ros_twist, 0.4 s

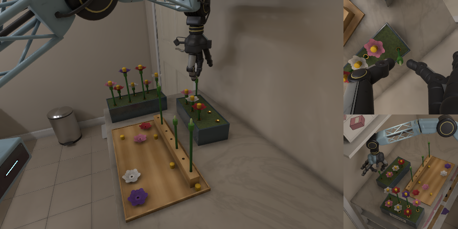R 788 530 200, 3 7 -100, 62 78 7, 25, tips 0 -25 175, 30 115 165, 0 23 178, -30 119 162. Camera 543 -266 479, 13 85 -51, 98 -18 -5

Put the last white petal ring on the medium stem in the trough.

twist: {linear: {x: -0.124, y: -0.038, z: 0.085}, angular: {x: -0.02, y: 0.03, z: 0.18}}
gripper: {position: 0.027}
thumb: {thumb_x: 0.000, thumb_y: 0.000, thumb_z: 0.000}
index: {index_x: 0.000, index_y: 0.010, index_z: -0.009}
middle: {middle_x: 0.000, middle_y: 0.000, middle_z: 0.000}
ring: {ring_x: 0.000, ring_y: 0.007, ring_z: -0.006}
